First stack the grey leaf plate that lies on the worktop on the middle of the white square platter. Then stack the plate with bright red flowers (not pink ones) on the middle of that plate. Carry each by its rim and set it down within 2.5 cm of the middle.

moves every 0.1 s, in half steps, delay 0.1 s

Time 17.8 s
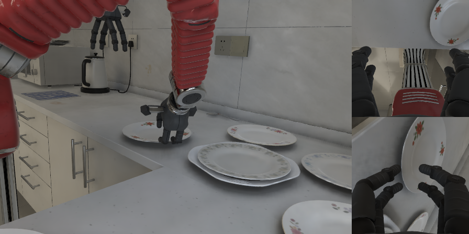C514 R493560441480568570481427565029t519477647i518522646m482522646r482478647e496467336 L436502496500600500572500431126t518574647i518426647m482426647r482574647e360458523

hold
hold
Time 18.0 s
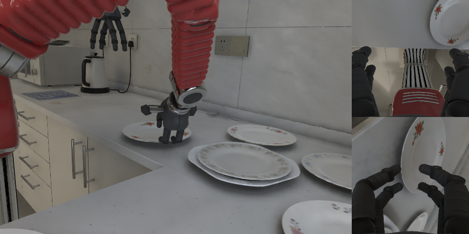C514 R493560441480568570481427565029t519477647i518522646m482522646r482478647e496467336 L436502496500600500572500431126t518574647i518426647m482426647r482574647e360458523

R495514504
R492530508
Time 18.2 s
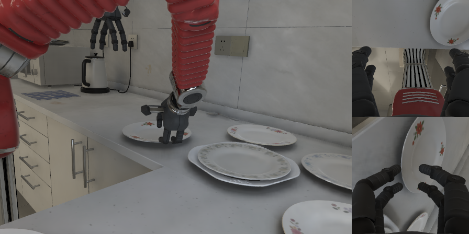C514 R493561441480568570481427565029t519477647i518522646m482522646r482478647e497468337 L436502496500600500572500431126t518574647i518426647m482426647r482574647e360458523

R494532514
R495524518
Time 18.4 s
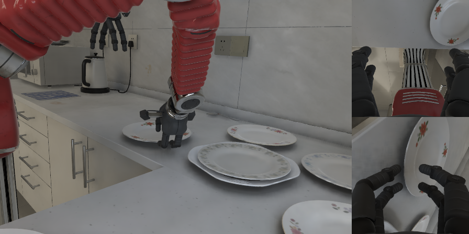C514 R492564442479568570481427566029t519477647i518522646m482522646r482478647e498470338 L436502496500600500572500431126t518574647i518426647m482426647r482574647e360458523

R492514523
R491506526
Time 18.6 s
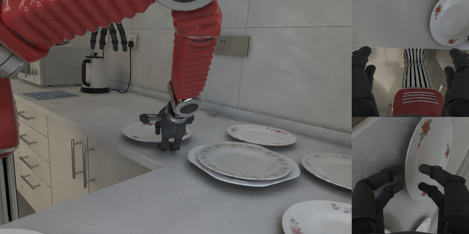C514 R492567444479568570481427566029t519477647i518522646m482522646r482478647e499472341 L436502496500600500572500431126t518574647i518426647m482426647r482574647e360458523

R491500526
R492498523
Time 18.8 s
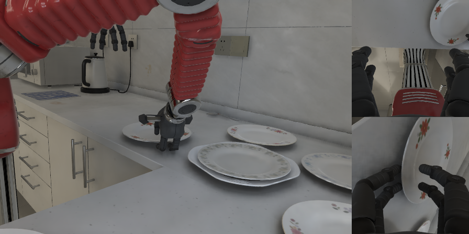C514 R491567448480568570481427566029t519477647i518522646m482522646r482478646e501472345 L436502496500600500572500431126t518574647i518426647m482426647r482574647e360458523

R494498514
R497498505
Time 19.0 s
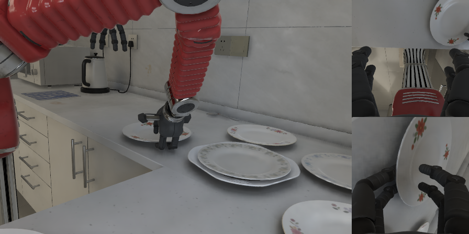C514 R490567450480569570481427566029t519477647i518522646m482522646r482478646e502472347 L436502496500600500572500431126t518574647i518426647m482426647r482574647e360458523

hold
Rt500501499
Ri500499500m500499500
R498500499i500496500m500496500
R499504496
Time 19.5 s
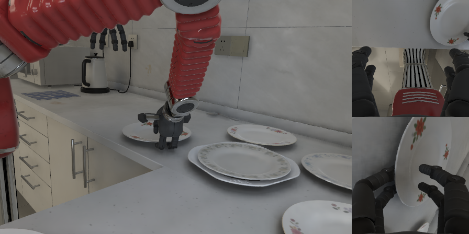C514 R490567450480569570481427566030t519477647i518522646m482522646r482478646e502472347 L436502496500600500572500431126t518574647i518426647m482426647r482574647e360458523

R499506496498500501500t500500501i500496500m500496500
R499506498t500499500i500496500m500496500
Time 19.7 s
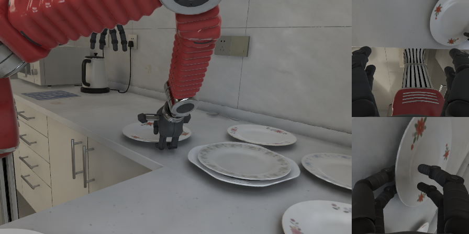C514 R490568450480569570480427566025t519478646i518519646m482519646r482480646e502472348 L436502496500600500572500431126t518574647i518426647m482426647r482574647e360458523

R499506498498500501500i500496500m500496500
Ri500496500m500496500
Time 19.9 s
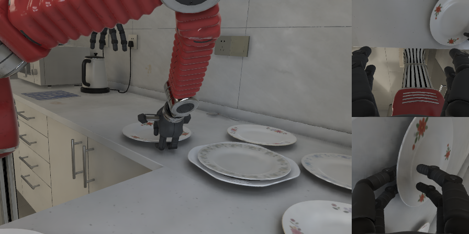C514 R490568450480569569480428567022t519479646i518517646m482517646r482481646e502471348 L436502496500600500572500431126t518574647i518426647m482426647r482574647e360458523

R499504498505500503500i500496500m500496500
R499500496514500504500i500496500m500496500
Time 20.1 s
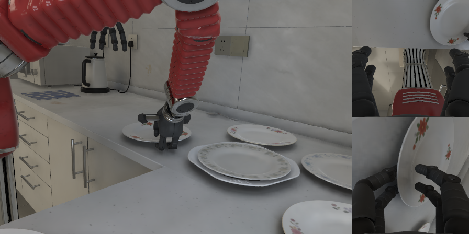C514 R490568450480570569480428567020t519479646i518515646m482515646r482482646e502471349 L436502496500600500572500431126t518574647i518426647m482426647r482574647e360458523

R498494494523500508500t500498501i500495500m500496500
R498488494530498510500i500495500m500496500
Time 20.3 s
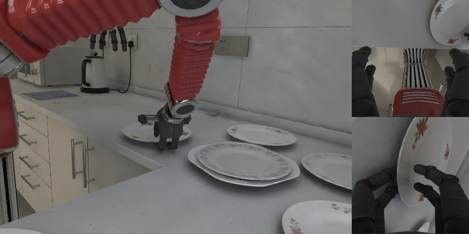C514 R491568449480567572481426564019t519478646i518513646m482513646r482481646e502475345 L436502496500600500572500431126t518574647i518426647m482426647r482574647e360458524

R498484492532498510500i500495500m500496500
R500482492532500510500i500495500m500496500
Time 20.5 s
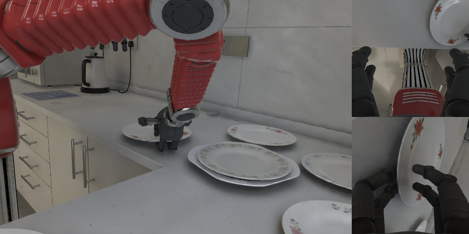C514 R490567449477559578483419556018t519477646i518510646m482511646r482479646e502484337 L436502496500600500572500431126t518574647i518426647m482426647r482574647e360458524

R502482491530500510500i500495500m500496500
R502480491527500509500i500498500m500498500
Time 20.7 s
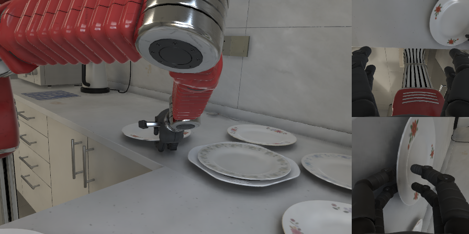C514 R490565449475549584486413547016t519476647i518508647m482508646r482476647e500494329 L436502496500600500572500431126t518574647i518426647m482426647r482574647e360458523

R500480494525500508500t500515495i500482490m500483491r500521492
R501476498527500507500t500528488i500468477m500468478r500538481
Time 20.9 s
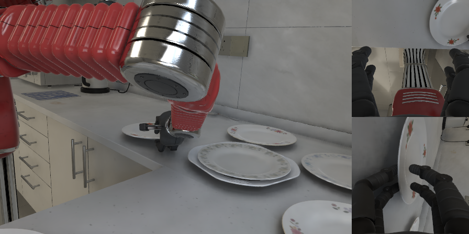C514 R490563448473537589490407536013t519476647i518505646m482506646r482476647e498501324 L436502496500600500572500431126t518574647i518426647m482426647r482574647e360458523

R501470498531500508500t500533482i500462467m500462468r500545472
R501462498531502508500t500527485i500468472m500468473r500538476
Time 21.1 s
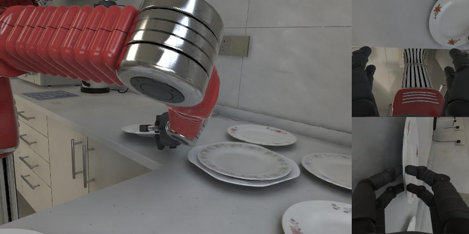C514 R491560448472528592492404527000t519484644i518498642m482499642r482485644e498501324 L436502496500600500572500431126t518574647i518426647m482426647r482574647e360458523

R501454498531502508500t500525486r500536478
R513448494524502506500i500467472m500467472e498492494
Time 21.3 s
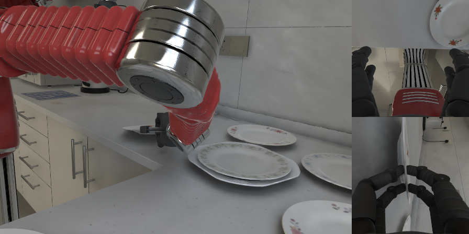C514 R491556448472517595496401516000t519485643i518499643m482500643r482486643e497501324 L436502496500600500572500431126t518574647i518426647m482426647r482574647e360458523

R533444491516502504500t500524487i500465470m500465470e496478495 Le502500499
R558446486e496470495 Le502500499
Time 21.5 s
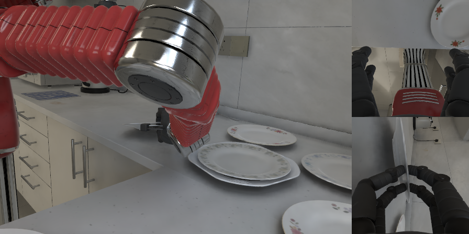C514 R492552448473511596497401510000t519486643i518499643m482500643r482486644e497501323 L436502496500600500572500431126t518574647i518426647m482426647r482574647e360458523

R578456480504504501500e495476495
R589466469504506501500
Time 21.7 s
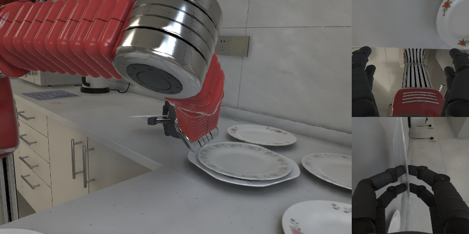C514 R498547446473508596498400508000t519486643i518499643m482500643r482486644e497497323 L436502496500600500572500431126t518574647i518426647m482426647r482574647e360458523

R589476456502506501500
R586482445502506501500
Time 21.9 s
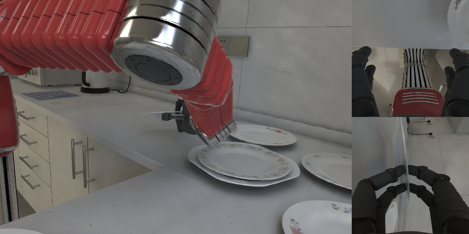C514 R508543444475508597498400508000t519486643i518499643m482500643r482486644e496496322 L436502496500600500572500431126t518574647i518426647m482426647r482574647e360457523

R580484436502506499500t500523488i500465469m500465469r500536479
R571488426504506499500
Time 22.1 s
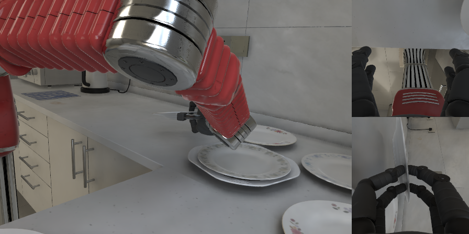C514 R517542438477508597498400508000t519486643i518499643m482500643r482486644e495496319 L436502496500600500572500431126t518574647i518426647m482426647r482574647e360457524

R564492418504508501500e466556453
R554494412504508501500e457578450
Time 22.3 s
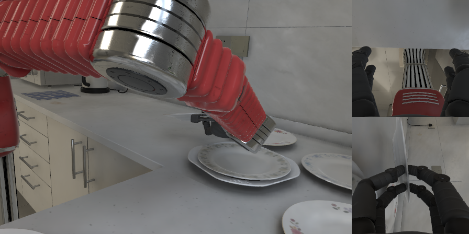C514 R527541428480508598498400508000t519486643i518499643m482500643r482486644e490502313 L436502496500600500572500431126t518574647i518426647m482426647r482574647e360458524

R549498407502506501500i500464468m500465468e454580455
R543498403502506501500e459564466
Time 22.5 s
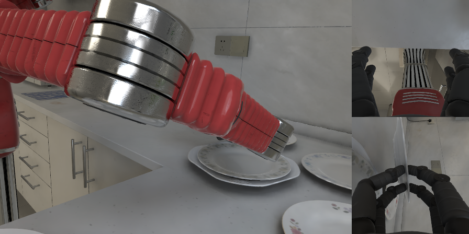C514 R532541422482508598499400508000t519486643i518499643m482500643r482485644e488507310 L436502496500600500572500431126t518574647i518426647m482426647r482574647e360458524

R537500402504506499500
R536502405504506499500
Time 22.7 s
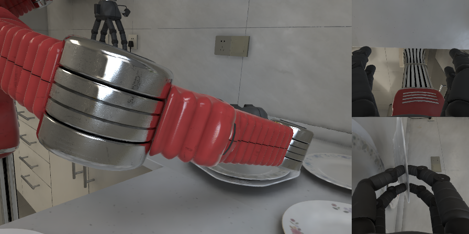C514 R537542412484508598499400508000t519486643i518499643m482500643r482485644e483513306 L436502496500600500572500431126t518574647i518426647m482426647r482574647e360458523

R533500416504506499500
R531500433t500523489i500464467m500464467
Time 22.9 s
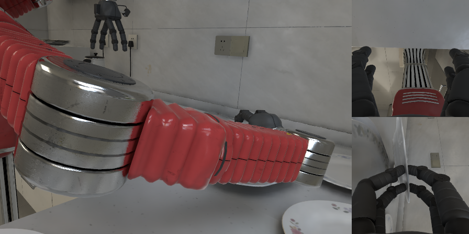C514 R541543401486508599499400508000t519486643i518499643m482500643r482485644e480517304 L436502496500600500572500431126t518574647i518426647m482426647r482574647e360458523

R527498449502504501500
R520496467
